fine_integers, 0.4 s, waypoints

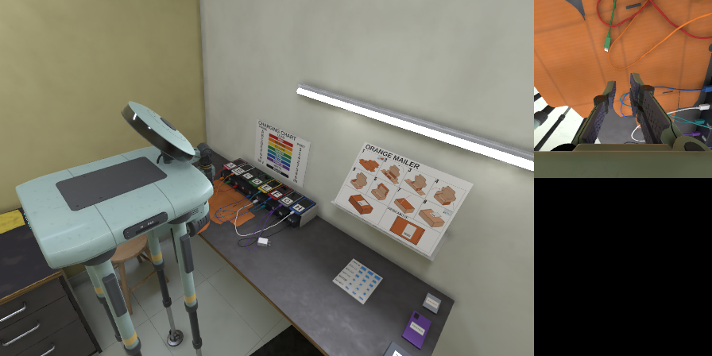R 503 301 886, 1 -1 -100, 98 -19 1, 23. Base. Camera -204 -777 1808, 63 56 -55, 70 -71 8
50328,30060,88603,24098,19975,-13,2260,0,0,0

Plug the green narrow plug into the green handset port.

47152,34816,85356,26505,16835,-52,2259,0,-1,0
